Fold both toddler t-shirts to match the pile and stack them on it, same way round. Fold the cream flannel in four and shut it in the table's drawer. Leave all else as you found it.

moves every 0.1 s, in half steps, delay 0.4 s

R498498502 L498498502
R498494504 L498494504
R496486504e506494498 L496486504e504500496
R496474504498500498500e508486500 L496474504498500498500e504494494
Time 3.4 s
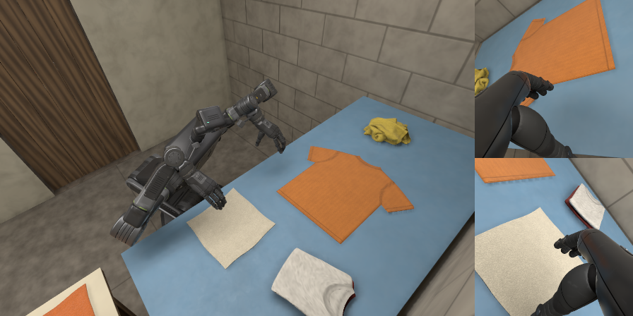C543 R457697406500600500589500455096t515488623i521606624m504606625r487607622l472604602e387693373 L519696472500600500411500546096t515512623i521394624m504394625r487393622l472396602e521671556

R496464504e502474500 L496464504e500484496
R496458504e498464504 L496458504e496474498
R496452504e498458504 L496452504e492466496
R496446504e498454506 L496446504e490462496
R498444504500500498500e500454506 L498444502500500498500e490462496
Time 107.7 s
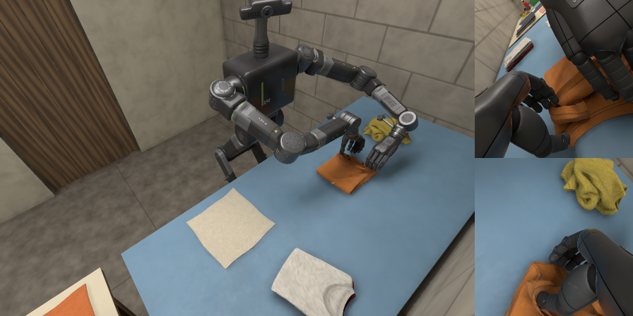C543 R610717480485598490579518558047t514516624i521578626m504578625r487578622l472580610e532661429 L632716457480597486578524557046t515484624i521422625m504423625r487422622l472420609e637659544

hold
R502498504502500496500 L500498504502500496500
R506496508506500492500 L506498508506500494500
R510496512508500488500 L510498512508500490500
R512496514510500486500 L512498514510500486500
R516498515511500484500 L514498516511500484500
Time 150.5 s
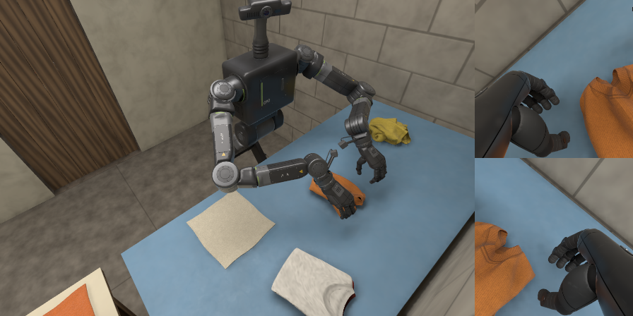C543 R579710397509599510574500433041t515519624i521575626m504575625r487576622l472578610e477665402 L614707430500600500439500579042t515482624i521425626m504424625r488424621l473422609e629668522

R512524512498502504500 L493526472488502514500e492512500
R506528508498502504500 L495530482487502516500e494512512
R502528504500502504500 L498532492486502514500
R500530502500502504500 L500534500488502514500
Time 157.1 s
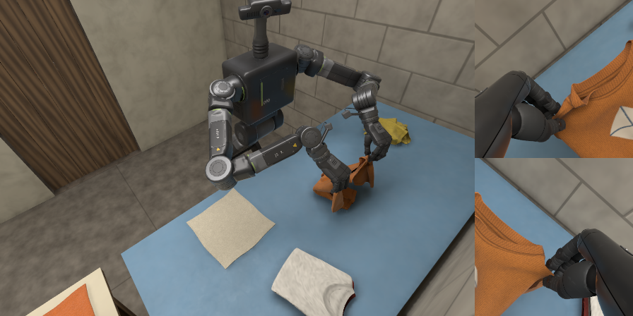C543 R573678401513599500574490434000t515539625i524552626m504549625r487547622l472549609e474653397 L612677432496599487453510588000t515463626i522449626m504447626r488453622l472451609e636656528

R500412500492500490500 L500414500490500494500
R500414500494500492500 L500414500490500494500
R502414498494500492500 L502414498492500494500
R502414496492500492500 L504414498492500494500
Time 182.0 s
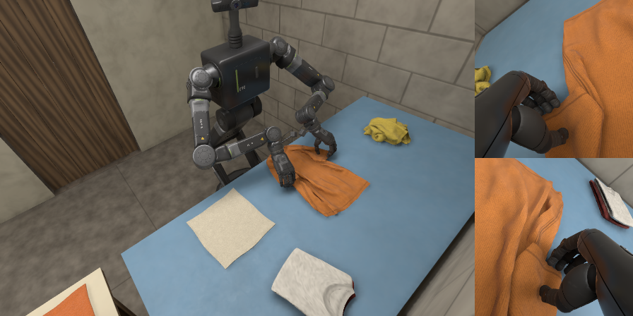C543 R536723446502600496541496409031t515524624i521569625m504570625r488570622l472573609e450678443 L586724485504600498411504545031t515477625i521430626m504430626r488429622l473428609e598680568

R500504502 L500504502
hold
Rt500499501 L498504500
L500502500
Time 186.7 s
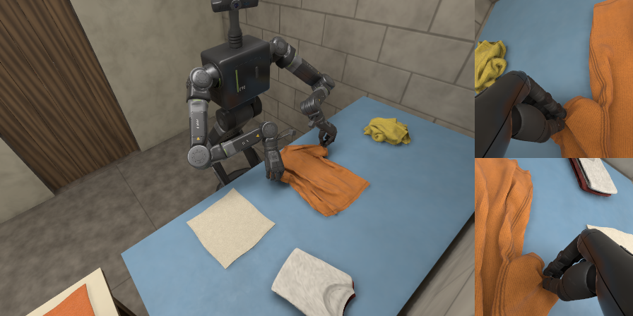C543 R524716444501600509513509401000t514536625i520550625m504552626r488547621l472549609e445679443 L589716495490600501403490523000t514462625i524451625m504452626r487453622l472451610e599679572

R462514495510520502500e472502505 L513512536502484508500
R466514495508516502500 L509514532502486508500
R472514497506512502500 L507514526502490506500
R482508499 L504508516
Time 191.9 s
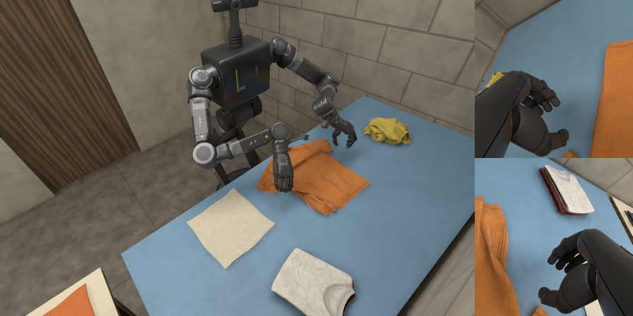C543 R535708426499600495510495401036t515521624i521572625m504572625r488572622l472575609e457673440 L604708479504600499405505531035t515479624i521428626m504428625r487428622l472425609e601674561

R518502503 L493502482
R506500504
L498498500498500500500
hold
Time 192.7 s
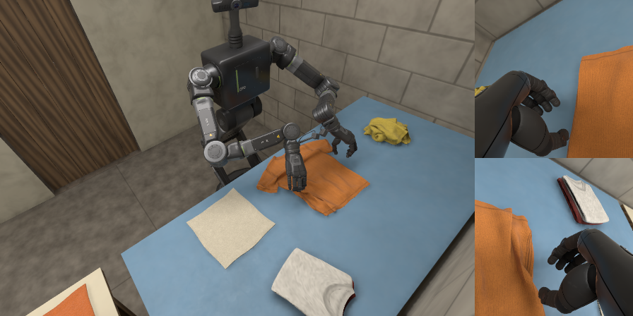C543 R545710428500600496514496401036t515521624i521572625m504572625r488572622l472575609e464673441 L601710469503600499407503537035t515479624i521428626m504428625r487428622l472425609e599674554

B540500500
B547500500
B550500501
B547500501
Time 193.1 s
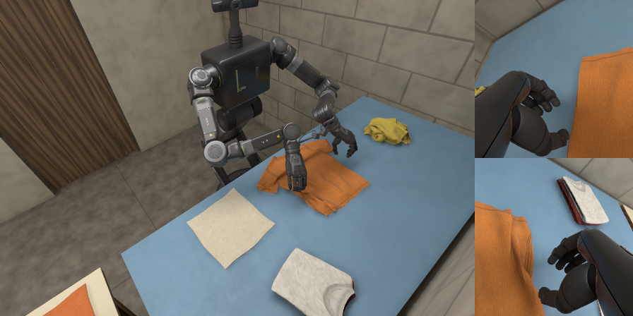C543 R547709426501600496514496401036t515521624i521572625m504572625r488572622l472575609e468673436 L602709467504600498407504537035t515479624i521428626m504428625r487428622l472425609e602674549

B539500500
B527500500
B513500500
hold
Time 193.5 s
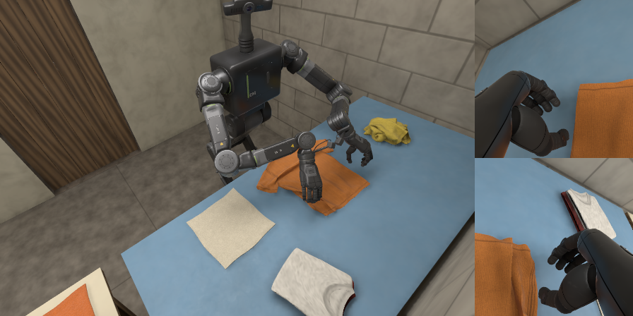C543 R561710409500600497514497401036t515521624i521572625m504572625r488572622l472575609e481673420 L616710450503600499407503537035t515479624i521428626m504428625r487428622l472425609e615674534

hold
hold
hold
hold
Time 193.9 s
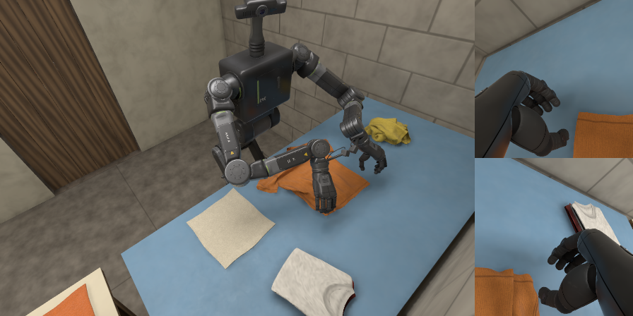C543 R567710401500600497514497401036t515521624i521572625m504572625r488572622l472575609e485673414 L622710442503600499407503537035t515479624i521428626m504428625r487428622l472425609e620674528

hold
hold
hold
hold
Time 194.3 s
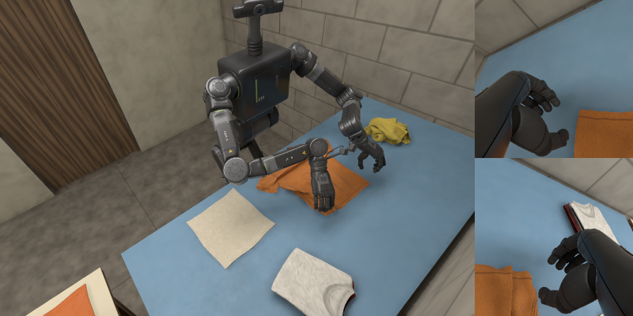C543 R566710402500600496514496401036t515521624i521572625m504572625r488572622l472575609e485673415 L622710443503600499407503537035t515479624i521428626m504428625r487428622l472425609e619674528

hold
R500506502500496500500t500502500i500498500m500498500r500498500l500498500 L496506498500504500500t500499501i500503500m500502500r500502500l500502500
R502514504500492500500t500503500m500499500l500497500 L494514494500508500500t500498500m500501499l500503500
R502522506500486500500t500508498i500496499m500498499r500498500 L492522492500514500500t500492499i500505499m500502499
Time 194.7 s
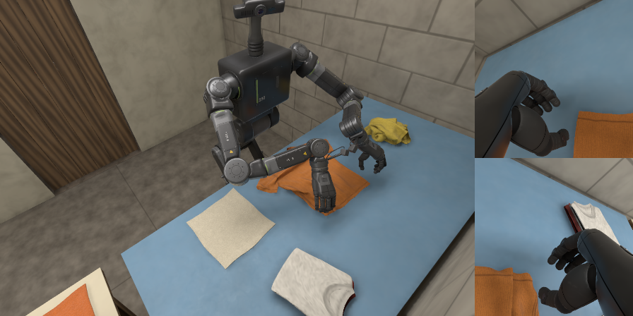C543 R566710402500600496514496401036t515521624i521572625m504572625r488572622l472575609e485673415 L622709443503600499407503537035t515479624i521428626m504428625r487428622l472425609e620674528

R504526506500484498500t500501500i500499500m500499500 L490526490500516500500t500498500i500501500m500501500
R504530508498482498500t500505499i500497499m500498500 L490532492500518498500t500495499i500503499m500502500
R506534508498480500500t500498501i500501501m500500501 L488534490498520498500t500502500i500498500m500500501
R506534508500480500500 L490532490498520500500t500502500
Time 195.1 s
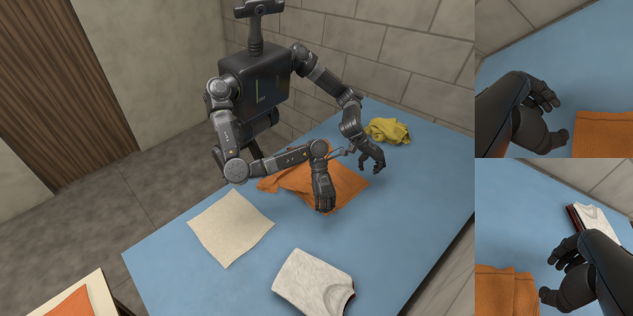C543 R567712402500600496517497402032t515523624i521570625m504571625r488571622l472572609e484673415 L621712442503600499409503540032t515477624i521431626m504430625r487429622l472427609e619675528

R504530506500482498500 L490530490498518500500t500503501
R502524506500486498500 L492526492500514500500
R502518506500488500500t500499500 L492520494500510498500
R502510504 L494510496500506500500
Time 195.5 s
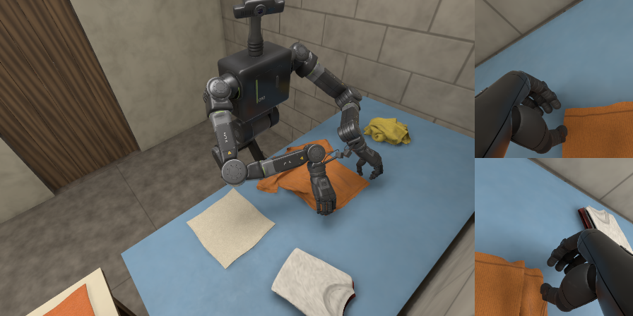C543 R568718404501600496530496405028t515526624i521569625m504569625r488570622l472572609e481675416 L619718440504600498415504552027t515474624i521432625m504431625r487430622l472428609e618677530

hold
L500498502
hold
hold
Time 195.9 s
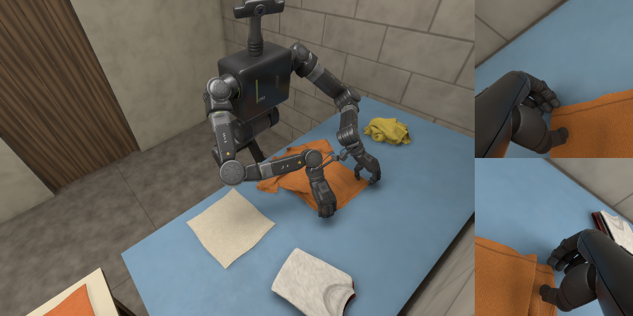C543 R569723404501600496539496408030t515525624i521570626m504570626r488570622l472572609e480676416 L618723438504600498420504559030t515476624i521431625m504430626r487430622l472428609e618678531

R498498500
hold
R498500500
L498500500
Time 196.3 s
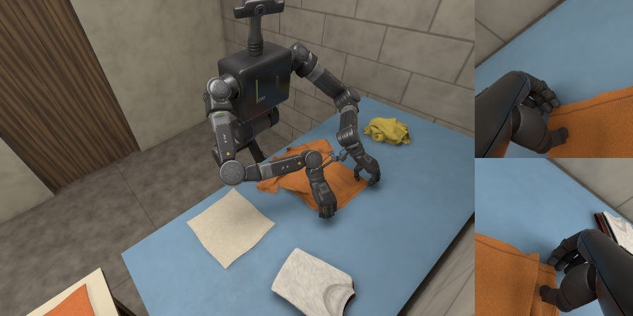C543 R569723404501600496539496408031t515524624i521570626m504570626r488570622l472572609e480676416 L618723438503600498420504560030t515476624i521431625m504430626r487430622l472428609e618678531

R498502502 L498502500
R498502502 L498504500
R500502502
R500502500 L498502502
L498502502
L500502502
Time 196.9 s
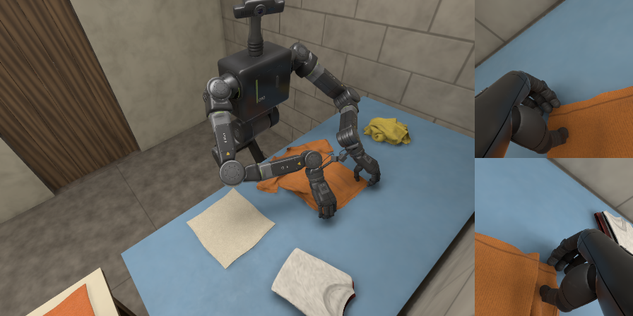C543 R569724404501600496539496408031t515524624i521570626m504570626r488570622l472572609e480677416 L618724438503600498420504560030t515476624i521431625m504430626r487430622l472428609e618678531

L500504500
hold
hold
L500500502
hold
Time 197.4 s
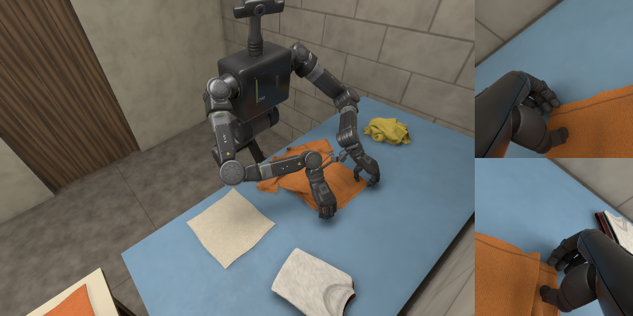C543 R569724404501600496539496408031t515524624i521570626m504570626r488570622l472572609e480677416 L618725438503600498420504560030t515476624i521431625m504430626r487430622l472428609e617678531

R498502502
Rt500500501
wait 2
Rt500505500i500493500m500494500r500495500l500495500 L498502502t500494500i500504500m500506500r500505500l500505500
R498502502t500506500
Rt500507499i500492499m500494499r500494500l500495500 L496502504i500504500m500506500r500505500l500505500
R498502504t500506499i500492499m500494499r500494500l500495500 L496502504t500495500i500504500m500506500r500505500l500505500
R496502504t500505500m500495500r500494500l500495500 L496502504t500495500i500504500m500506500r500505500l500505500
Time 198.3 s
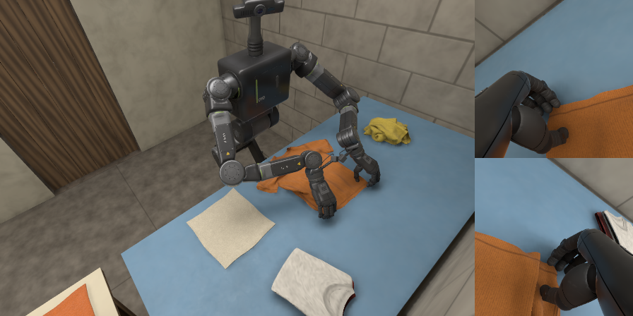C543 R569724405501600496539496408028t515525625i521569626m504569626r488569622l472571609e480677416 L618725438503600498420504560029t515475625i521431625m504431626r487431622l472429609e617678531

R496502504i500495500m500496500r500494500l500495500 L496502504i500504500m500506500r500506500l500505500
R496502504t501504500i500496500m500495500r500494500l500495500 L496502504t500495500i500505500m500506500r500506500l500505500
R496502504t500505500i500495500m500495500r500494500l500495500 L496502504t500495500i500505500m500506500r500506500l500505500
R496502504t500506500i500495500m500495500r500494500l500495500 L496502504t500494500i500505500m500506500r500506500l500505500
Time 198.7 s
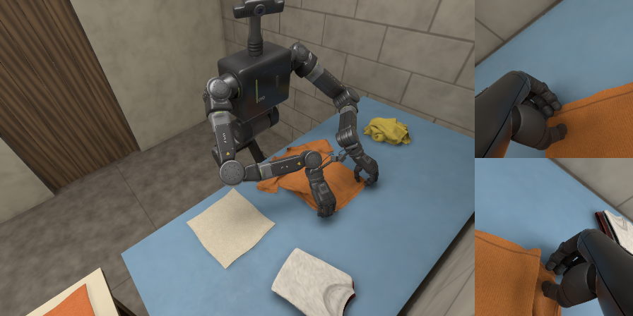C543 R569724405501600496539496408012t514532624i521558625m504560625r488561622l472564609e480677416 L617725438503600498420504560016t515469625i521437625m504440626r487438622l472436609e617679531

R496502504t500505500i500495500m500495500r500494500l501495500 L496504504t500494499i500505500m500506499r500506500l500505500
Rt500506500i500494499m500495500r500494500l501495500 Lt500494499i500505500m500506499r500506500l500505500
Rt500508499i500494498m500495499r500495499l500495500 Lt500494500i500505500m500505500r500506500l500505500
Rm500494499l500495500 L498502502i500506500l500505500
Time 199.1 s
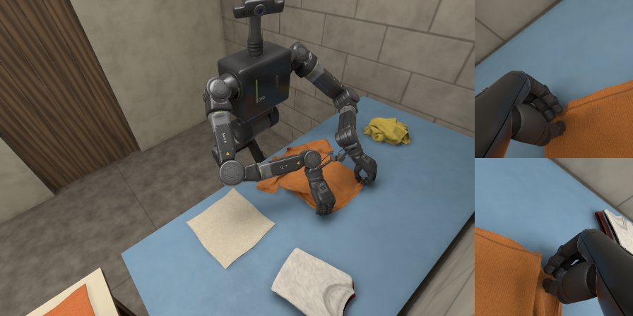C543 R568724406502600496539496408003t515537625i521553626m504555625r488554622l472557609e479677417 L616725439503600498420504560004t515464625i521442625m504447626r487445622l472442609e617679531

Rt501510497i499494498m500497498l500496500 Lt501498499i500506499m500501499l501504500
R498502502t501515494i498490496m501496497 Lt501494498i500503499m501503498
Rt502521492i498487495m501494497 Lt501488496i499505498m501505498
Lt502482495i499508497m501507498
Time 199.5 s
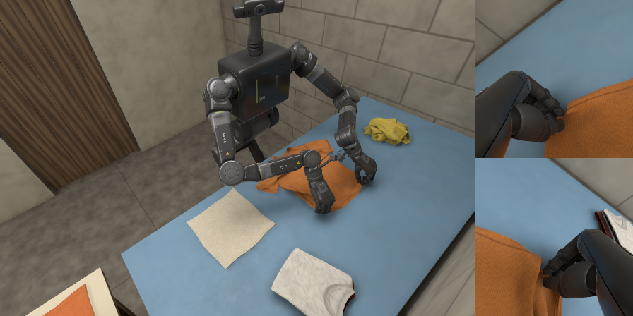C543 R568724406502600496539496408000t515538626i522552626m503552626r488547621l472551609e479677417 L616724439503600497420504560000t514462626i521447626m503450627r487452622l472449609e617679531

Lt502479493i499510496m500508497
hold
Lm501507496
L498502504
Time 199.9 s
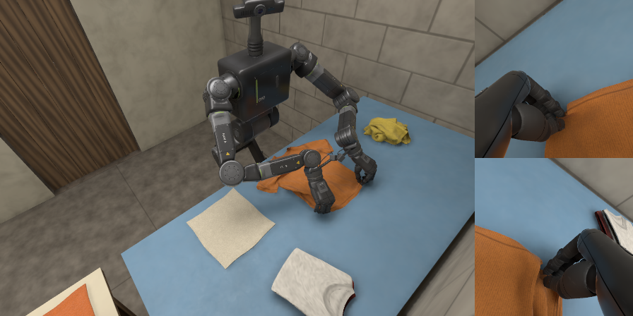C543 R568724406501600496539496408000t515539625i522552626m504552626r488547621l472549609e479677417 L616724439503600497420504560000t515461625i521448626m504451626r487453622l473451609e617679531

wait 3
R496494494 L502496502
R496488490502500500500 L506488504
R495480482 L512478504502500502500
R495474480502500500500 L514472502
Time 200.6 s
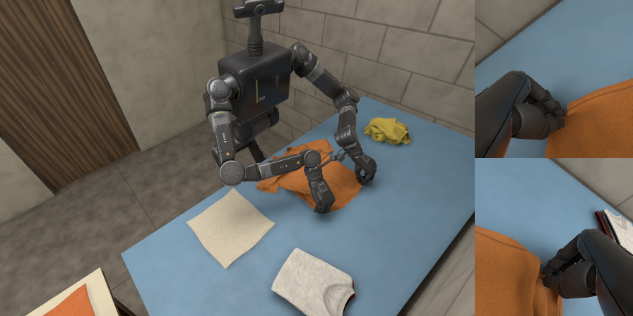C543 R568724406501600496539496408000t515539625i522551626m504552626r488547621l472549609e479677417 L616724439503600498420504560000t515460625i522448626m504451626r487453622l473451609e617679532

R497474476504500502500 L518472499502500504500
R499478476 L518478497502502504500
R503486472504500502500 L522486495502500504500
R505494470504500502500 L524494491502500504500
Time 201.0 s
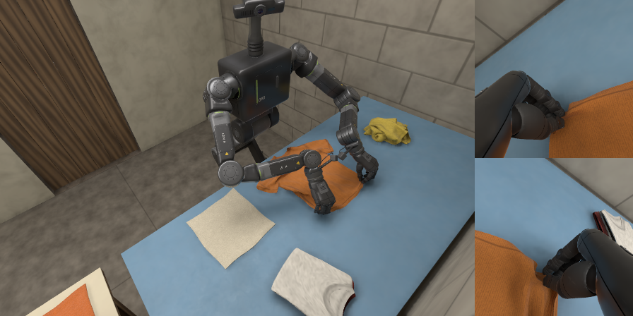C543 R568721403501600497539497408000t515539625i522551626m504552626r488547621l472549609e478675415 L618721439502600499420503560000t515460625i522448626m504451626r487453622l473451609e619677532

R509498468506500502500 L526498487502500504500
R511500466506500502500 L526500485504500504500
R513500464504500502500 L527500483504500504500
R515500464504500502500 L529500481502500504500
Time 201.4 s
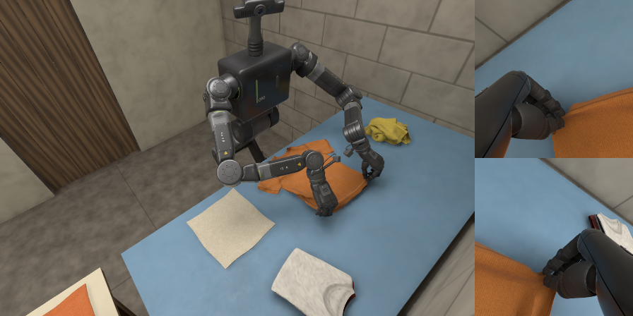C543 R568719398500600500539501408000t515539625i522551626m504552626r488547621l472549609e479673414 L623719438499600500420499560000t515460625i522448626m504451626r487453622l473451609e620675531

R517502463504500502500 L529500479502500504500
R517502465 L527502479
R519504467502500500500 L525504477502500502500
R517504469502500500500e526486497 L525506479502500502500
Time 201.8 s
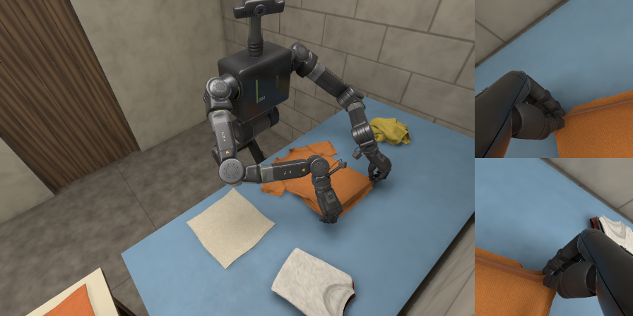C543 R571719391498600504539505408000t515539625i522551626m504551626r488547621l472549609e482671413 L628719435496600503420495560000t515460625i522448626m504451626r487453622l473451609e620673527

R515506476502500502500 L519504481502500502500
R511502480502500502500t502519493 L518502485
R506502490 L510500492500500500500
hold
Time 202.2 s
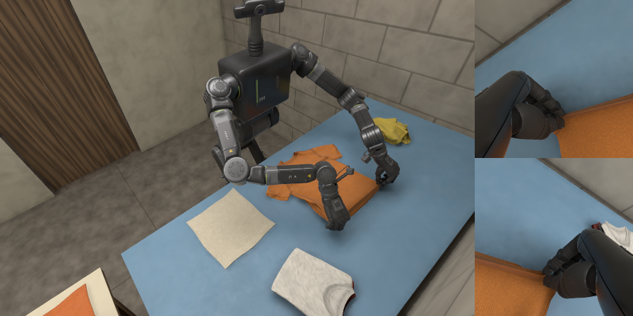C543 R575720384498600507539507408000t515540625i522551626m504551626r488547621l472549609e487670413 L633720430494600504420493560000t515460625i522448626m504451626r487453622l473451609e619672522

R498498500 L500498502500500500500
hold
hold
R500504500494500496500 L498504500496500494500
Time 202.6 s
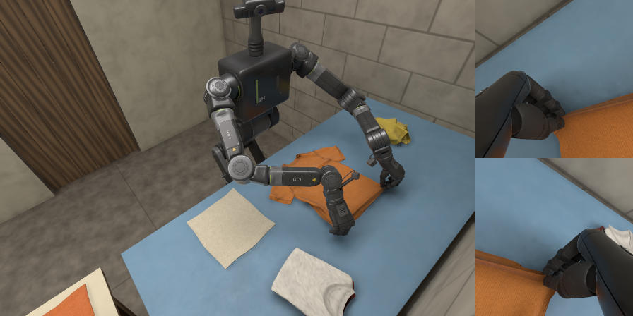C543 R577721382497600508539509408000t515540625i522551626m504551626r488547621l472549609e489668413 L635721428493600505420491560000t515460625i522448626m504451626r487453622l473451609e618671520

R502508502488500494500 L496510500492500488500
R502512506484500494500 L494514500490500486500e498510512
R502510506484500494500 L494510498490500486500
R500506504490500494500 L496506500
L496504500
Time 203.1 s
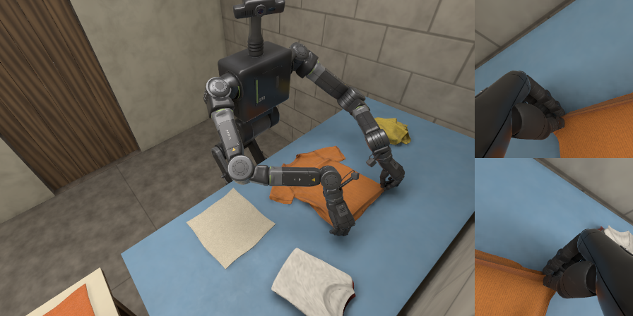C543 R577722381499600504539505408000t515540625i522551626m504551626r488547621l472549609e489669413 L635722427497600503420496560000t515460625i522448626m504451626r487453622l473451609e618672521

R498500502498500500500
hold
hold
R500500500 L500498500
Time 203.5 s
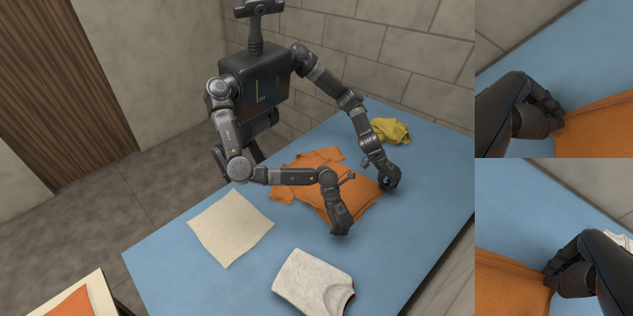C543 R578723382502600497539497408000t515540625i522551626m504551626r488547621l472549609e487671414 L635724427503600498420503560000t515460625i522448626m504451626r487453622l473451609e618674522

R500500498t501513495i498493497m500499498r499504501l499504500 Lt501486495i499505498m500503498r500496500l499496501
R500498496t501499498i499505500m500509499r499511501l498513501 L502498500t500501498i499494499m500491499r499486501l498490501
R500498496t500487499i499515500m500518500r499523502l500520500 L504498500t500513499i499485500m500479501r500482501l498483501
Rt501484500i499517500m500515500r500518501 L504498498t500517499i499483500m500485499r500481501l500485500
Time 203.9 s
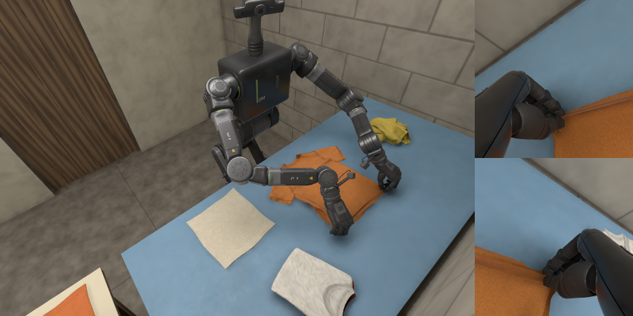C543 R578724382501600496539496408000t515540625i522551626m504551626r488547621l472549609e488671414 L635724427503600498420503560000t515460625i522448626m504451626r487453622l473451609e618674522

R502496498t500483500i500514499m500510500r501510499 Lt500517500i500487500m500488499r501490499l501490499
R502496498t500491500i500506500r501503498l501505500 L500496498t500507500i500495499m500496498r500495499l501493499
Rt500498500 L502496498m500498500
R500498498t500502500l500502500
